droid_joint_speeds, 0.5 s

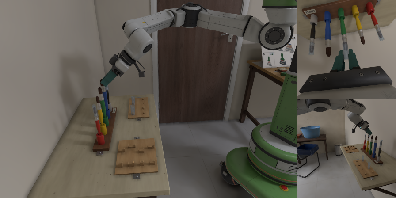R joints 62 102 -100 80 -114 50 -125, 988 -266 234, 67 -29 -68, 39 92 0, 17. Torso joints 388. Camera 1158 489 526, -39 -80 -46, -89 46 -4

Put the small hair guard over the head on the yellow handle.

[-0.31, -0.03, 0.01, -0.32, 0.07, 0.03, -0.13, 0.84, 0.000]
